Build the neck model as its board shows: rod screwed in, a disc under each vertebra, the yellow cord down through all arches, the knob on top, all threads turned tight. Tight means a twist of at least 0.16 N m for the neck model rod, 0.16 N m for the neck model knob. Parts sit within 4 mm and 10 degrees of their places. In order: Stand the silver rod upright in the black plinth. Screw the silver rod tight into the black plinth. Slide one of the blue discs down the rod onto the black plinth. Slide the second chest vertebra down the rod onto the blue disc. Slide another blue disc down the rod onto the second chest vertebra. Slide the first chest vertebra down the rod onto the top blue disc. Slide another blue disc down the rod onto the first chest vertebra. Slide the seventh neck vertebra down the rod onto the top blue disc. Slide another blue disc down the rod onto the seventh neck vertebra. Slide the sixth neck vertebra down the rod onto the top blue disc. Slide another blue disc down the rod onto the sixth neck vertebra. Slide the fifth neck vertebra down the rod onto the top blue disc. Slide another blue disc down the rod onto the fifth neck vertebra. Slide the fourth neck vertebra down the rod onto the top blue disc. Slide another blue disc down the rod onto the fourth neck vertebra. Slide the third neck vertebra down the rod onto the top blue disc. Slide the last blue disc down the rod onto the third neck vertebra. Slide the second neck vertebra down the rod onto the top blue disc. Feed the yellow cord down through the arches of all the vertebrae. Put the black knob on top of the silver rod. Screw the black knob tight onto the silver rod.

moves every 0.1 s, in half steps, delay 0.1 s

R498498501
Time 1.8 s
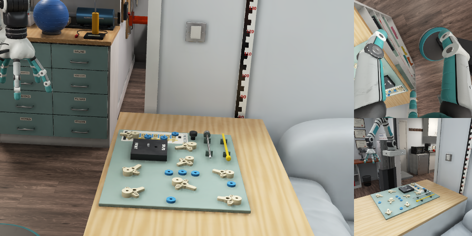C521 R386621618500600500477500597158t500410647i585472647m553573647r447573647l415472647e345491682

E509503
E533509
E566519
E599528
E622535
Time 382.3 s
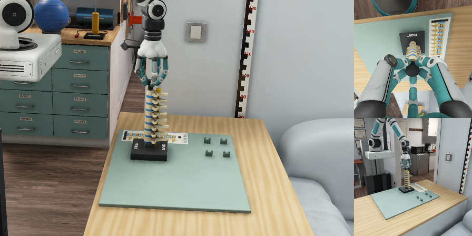C521 R483630682500600500594500534025t500478646i520494646m511516646r489517647l479495646e420492653

R494498498500606500500
R492498498500604500500
R492498498500604500500
R494498498500604502500
R494498500500604502500m492489493r507484492l517500492
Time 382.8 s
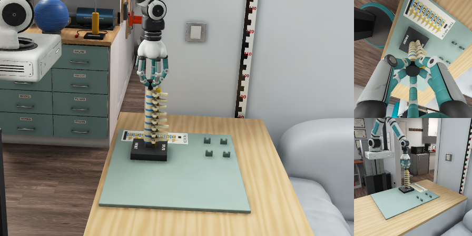C521 R483630682500600500581500441025t500478646i520494646m512516646r489517647l479495646e420492653

R494498500500606500500
R494498500500606500500
R494498500500604500500
R494498500500604500500
R494498500500604500500
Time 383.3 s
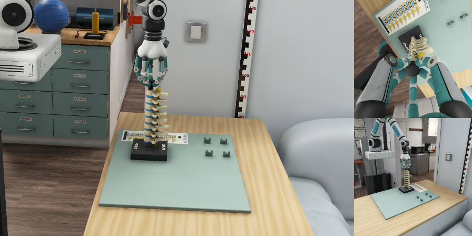C521 R483630681500600500496500400025t500478647i520494647m512516646r489516647l480494646e420492653

R496498500502604500500
R496498500502596500500r505485491l517501491
R496498500500580500500
R498498502500552500500
R498498502500522500500
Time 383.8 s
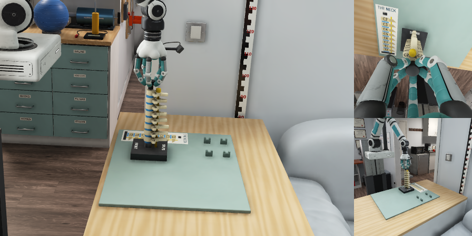C521 R482630681500600500423500436025t500477647i520493647m512516646r489516646l480494646e420492653

hold
R498498500500500500500
hold
Ri486502493m493491494r506487493l516501492
R498498500500496500500t500505497i493501497m497495497r502493497l508500496
R498498500500494500500t500499500i500500501m500499500r500499500l501500500
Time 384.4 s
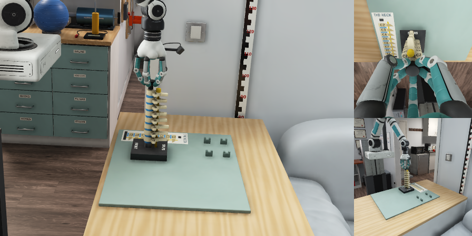C521 R482630682500600500420500440025t500477647i521493647m512516646r489516647l479494646e420492653

R498498500500492500500i501500500m500501500r500501500l499500500
R498498500502488500500m500501500r500501500
R498498500502472500500t500500499i500499499m501501499r499501499l499500499
R498498498500450500500t500498499i501499499l498499499
R498498498500426500500t500495500i504497499m504504499r496504499l495498500
